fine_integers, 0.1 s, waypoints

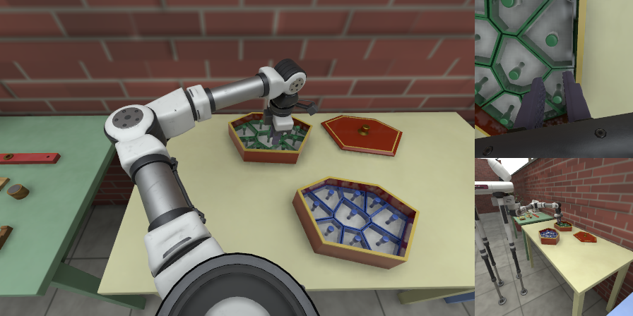R 746 -119 97, 9 1 -100, -99 -13 -9, 22. Base. Head 0 50. Camera 247 0 585, 65 0 -76, 0 -100 0
74583,-11903,9720,-23035,20283,-911,2178,0,0,0,8,8694

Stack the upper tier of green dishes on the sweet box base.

71838,-12577,9234,-21047,22333,-1145,2092,72,-38,1,-152,8694
